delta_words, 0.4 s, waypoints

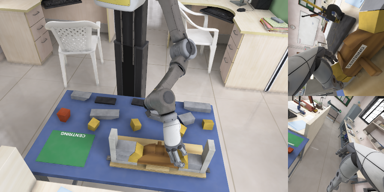R -647 304 985, 0 100 0, -39 0 -92, 104, tips 9 -10 133, 25 112 135, 7 113 135, -11 113 131. L 171 705 461, 52 85 -7, 12 1 99, 69, tips 12 -8 134, 26 -93 136, 7 -94 136, -11 -44 70. Base. Camera 799, 3 66 75, 100 -4 0

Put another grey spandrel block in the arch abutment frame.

L up 12 open 1t500500500i500500500m500500500r500501501 B500500500
